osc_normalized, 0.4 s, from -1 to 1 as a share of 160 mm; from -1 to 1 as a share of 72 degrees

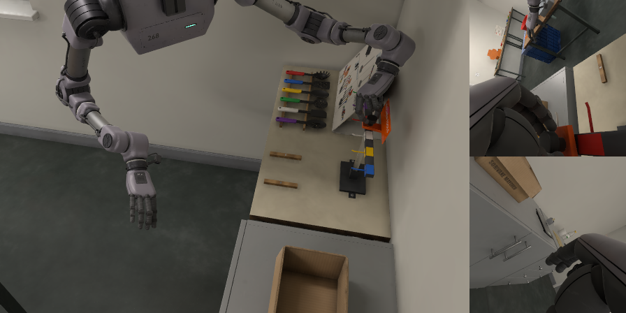R 369 -284 115, 34 -40 -85, 94 4 35, 96, tips 15 -12 123, 26 105 124, 5 106 125, -16 106 122, -40 102 103. L 518 444 291, 45 -7 -89, 15 99 0, 26, tips 15 -26 124, 22 -66 125, 5 -69 126, -12 -42 56, -28 -39 51. Base. Camera 1154 -418 1148, -60 35 -72, 51 86 -1

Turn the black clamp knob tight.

[0.000, 0.000, 0.000, 0.000, 0.000, 0.000, -1.00, 0.000, 0.000, 0.000, 0.000, 0.000, 0.000, 0.000, 0.000, 0.000, 0.000, 0.000, 0.000, 0.000, 0.000, 0.000, 0.001, -0.013, -0.006, 0.005, -0.005, 0.605, 0.30, 0.000, 0.027, 0.000, 0.001, -0.030, 0.000, 0.000, -0.024, 0.000, 0.000, 0.000, 0.000, 0.000, 0.000, 0.000, 0.000, 0.000, 0.000]
